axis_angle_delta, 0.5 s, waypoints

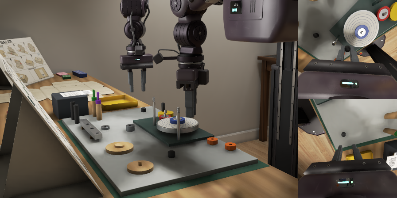R 394 -261 94, 0 0 -100, 98 -19 0, 32. L 391 108 91, 0 0 -100, -70 -71 0, 17. Base. Camera 862 902 342, -39 -89 -23, -91 41 -3

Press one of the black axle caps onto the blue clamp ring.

right position: 0.0 -0.1 -0.1
left position: 0.6 -6.6 -0.1; rotation: -0.92 -0.38 -0.03 0.2; gripper: 0.0
base: 0.0 0.0 0.0
